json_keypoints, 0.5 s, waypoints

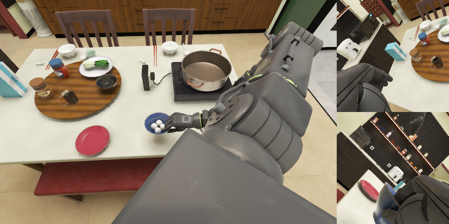R 297 -322 113, 52 31 -80, 64 48 60, 0, tips 18 36 103, 18 47 105, 6 40 103, -9 38 101, -23 41 91. L 570 -11 445, 0 0 -100, -100 0 0, 81, tips 13 10 103, 18 -89 104, 3 -90 105, -11 -90 102, -24 -88 86. Camera 97 -61 688, 36 -47 -81, -80 -60 0
{"right": {"points": [234.8, -358.9, 208.7, 290.3, -326.3, 106.9, 303.2, -316.8, 118.9], "thumb": [17.7, 36.3, 102.5], "index": [17.6, 46.7, 105.0], "middle": [5.6, 39.6, 103.1], "ring": [-9.4, 38.4, 101.1], "little": [-22.8, 41.0, 91.1]}, "left": {"points": [570.1, -11.2, 565.4, 519.5, -11.0, 445.5, 620.1, -11.0, 445.2], "thumb": [12.7, 10.3, 103.3], "index": [17.7, -89.0, 104.3], "middle": [3.3, -89.5, 105.3], "ring": [-10.5, -90.1, 102.1], "little": [-23.7, -87.9, 85.7]}}

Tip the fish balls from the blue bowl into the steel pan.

{"right": {"points": [229.1, -370.5, 251.6, 288.7, -345.4, 150.0, 302.7, -337.8, 162.0], "thumb": [15.7, 71.3, 77.5], "index": [15.2, 20.1, 89.2], "middle": [4.4, 32.8, 99.0], "ring": [-8.9, 35.3, 99.5], "little": [-22.0, 40.8, 91.1]}, "left": {"points": [569.8, -10.9, 565.4, 519.4, -10.8, 445.5, 620.0, -10.8, 445.4]}}
